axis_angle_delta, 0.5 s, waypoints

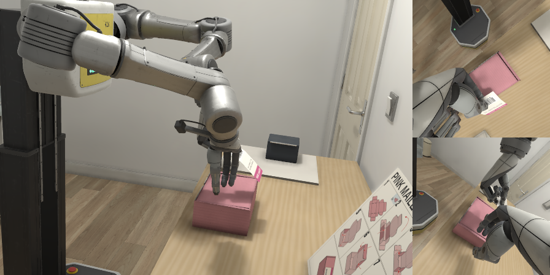R 601 -322 153, 3 0 -100, 1 100 0, 35, tips 14 25 134, 25 76 135, 7 76 135, -11 77 131. L 612 -178 193, 82 2 -57, 57 1 82, 0, tips 17 -42 134, 18 -53 134, 7 -49 68, -11 -46 60. Base. Camera 753 -1254 559, -19 94 -30, 97 23 9

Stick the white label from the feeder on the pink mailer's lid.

right position: 0.0 0.0 0.0; thumb: 0.0 0.0 0.0; index: 0.0 0.0 0.0; middle: 0.0 0.0 0.1
left position: -0.4 -0.1 -2.6; rotation: -0.99 -0.02 -0.16 0.3; thumb: 0.2 -2.0 -0.8; index: 0.4 1.8 -1.0; middle: 0.0 0.0 0.1; ring: 0.0 0.0 0.0
base: 0.0 0.0 0.0
